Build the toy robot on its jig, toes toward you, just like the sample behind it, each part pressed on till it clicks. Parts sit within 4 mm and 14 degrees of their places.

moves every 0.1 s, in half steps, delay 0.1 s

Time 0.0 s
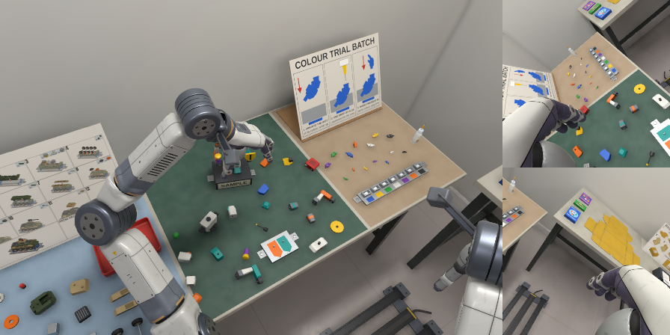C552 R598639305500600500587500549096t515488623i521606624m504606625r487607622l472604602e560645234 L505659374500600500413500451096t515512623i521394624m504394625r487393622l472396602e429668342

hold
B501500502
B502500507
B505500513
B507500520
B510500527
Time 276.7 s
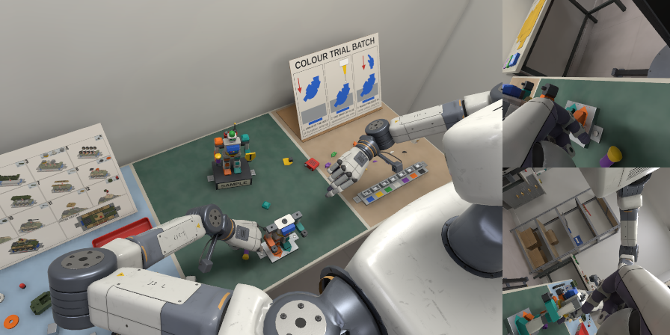C552 R566700386437573473466443425019t515523624i515571626m507543574r490541566l479539559e660626400 L507730354503597524401500512023t515480624i515426625m506457574r490460566l479461560e442638295

R517510515477526488500
R517510515476524490500
R517508515475524492500
R515508514475526492500
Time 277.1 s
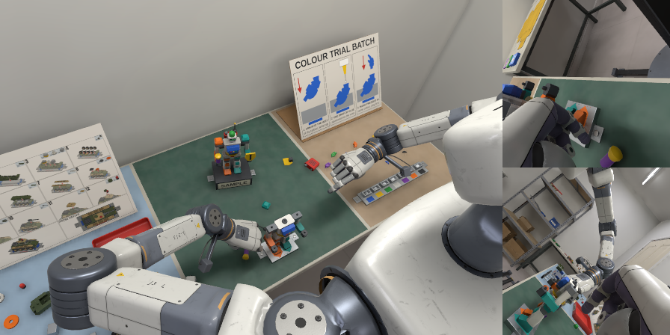C552 R570702389438573472449435444019t515523624i515571626m507543574r490541566l479539559e664627398 L507730354503597524401500512023t515480624i515426625m506457574r490460566l479461560e442638294

R513508513475526492500
R513508510475524495500
R509504508483518497500
hold
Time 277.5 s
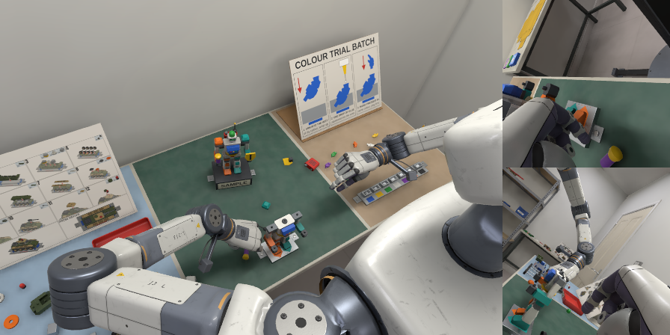C552 R573704392436571470437429467019t515523624i515571626m507543574r490541566l479539559e667629395 L507730354503597524401500512023t515480624i515426625m506457574r490460566l479461560e442638294

R500500500497502501500
L500500500
Lt500498500i500501500
L500512500t500494500i500505500
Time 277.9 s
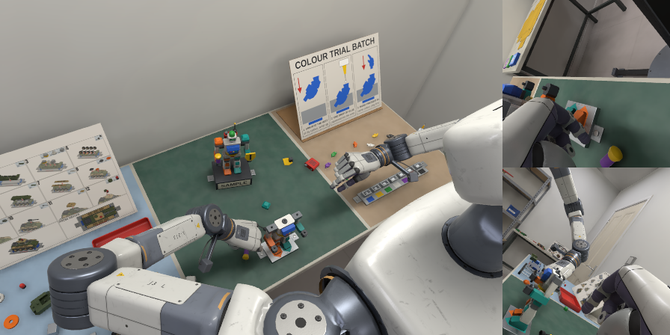C552 R573704392436570469436429470019t515523624i515571626m507543574r490541566l479539559e668629394 L507730354503597524401500512023t515480624i515426625m506457574r490460566l479461560e442638294

L500532500502502501500
L500540500t500495500i500505500m500499501
L500534500t500496500i500505500
L502520501t500496500i500505500
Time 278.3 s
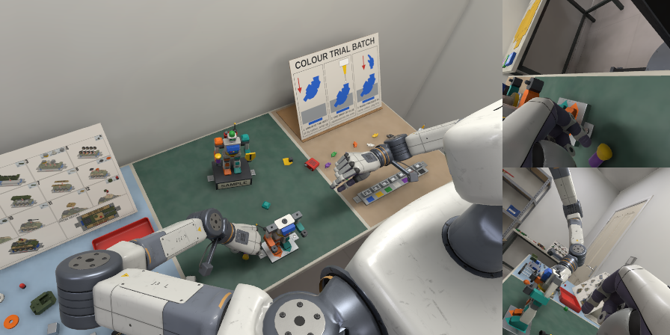C552 R573704392436570469436429470019t515523624i515571626m507543574r490541566l479539559e668629394 L507736354503597525401500512014t515473625i515432625m506457574r490460566l479461560e443641295

L501512498t500496500i500505500
L500506500t500496500i500505500
Lt500496500i501506500
Lt500495500i501506500
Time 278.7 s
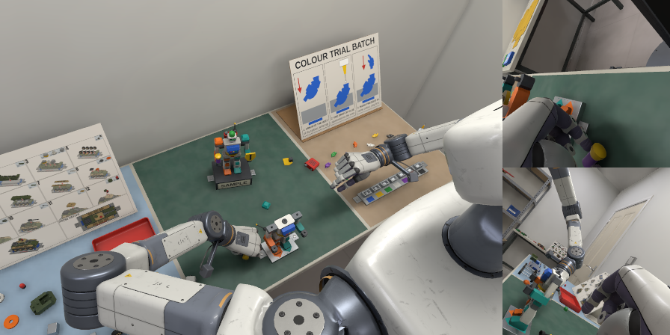C552 R573704392436570469437429470019t515523624i515571626m507543574r490541566l479539559e668629394 L507738354503597525401500513007t515469625i515437626m506456575r490460566l479461560e444643296

Lt500495500i501507500
Lt500495500i501508500
Lt500497499i501506498
Lt501490496i502512495m500500497r500500498l500500498
